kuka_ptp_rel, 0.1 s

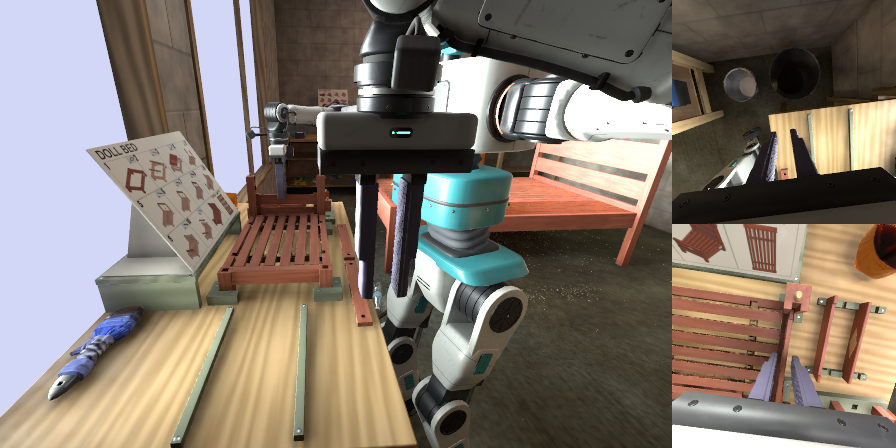R joints 56 77 -56 114 -96 94 50, 386 -390 143, 0 0 -100, -28 -96 0, 26. L joints 93 71 -77 104 -85 106 -70, 419 379 254, 0 0 -100, 97 -25 0, 24. Torso joints 395. Base. Camera 561 625 425, -32 -88 -36, -94 34 1

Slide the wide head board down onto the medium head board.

R: PTP_REL {A1 0.62, A2 0.87, A3 0.76, A4 -1.69, A5 0.82, A6 0.83, A7 -2.40}
L: PTP_REL {A1 0.03, A2 -0.06, A3 0.01, A4 0.03, A5 0.00, A6 0.04, A7 0.08}
